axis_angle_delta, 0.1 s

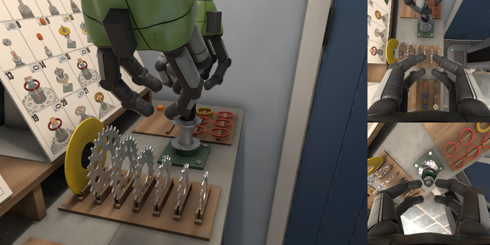R 502 -61 137, 0 0 -100, -60 -80 0, 22, tips 18 -19 130, 18 19 131, -18 18 130, -18 -19 130. L 497 129 190, 0 -53 -85, -100 0 0, 12, tips 18 14 147, 18 -14 146, -18 -14 146, -18 14 146. Base. Camera 397 435 300, 22 -89 -41, -97 -24 2

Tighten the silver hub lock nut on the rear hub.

right position: -0.4 -0.9 0.0; rotation: 0.00 0.00 1.00 31.5; gripper: 1.6; thumb: 0.0 0.6 0.0; index: 0.0 -0.5 0.0; middle: 0.0 -0.5 0.0; ring: 0.0 0.5 0.0
left position: 0.0 0.0 0.0; thumb: 0.0 0.0 0.0; index: 0.0 0.0 0.0; middle: 0.0 0.0 0.0; ring: 0.0 0.0 0.0
base: 0.0 0.0 0.0
